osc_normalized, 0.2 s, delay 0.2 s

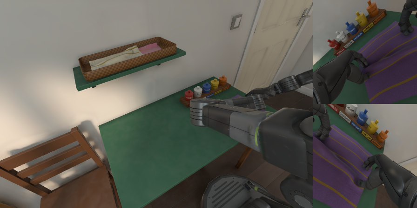R 370 -319 765, 0 5 -100, 100 5 1, 40, tips 15 18 124, 24 73 125, 6 73 125, -10 40 66, -21 39 59. L 376 -129 764, 1 -5 -100, -100 9 -1, 21, tips 15 -30 123, 24 -67 125, 6 -67 124, -10 -42 60, -22 -40 54. Base. Camera 47 490 1416, 69 -30 -66, -48 -87 -10

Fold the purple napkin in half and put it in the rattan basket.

[-0.001, -0.001, -0.002, 0.000, 0.000, 0.000, 0.09, -0.005, 0.009, -0.001, 0.000, 0.000, 0.000, 0.000, 0.000, 0.000, 0.000, 0.000, 0.000, 0.000, 0.000, 0.000, -0.003, 0.001, -0.008, 0.000, 0.000, 0.000, 0.40, 0.000, 0.013, 0.001, 0.000, -0.006, -0.003, 0.000, -0.008, 0.002, 0.000, 0.002, 0.018, -0.001, 0.003, 0.009, 0.000, 0.000, 0.000]
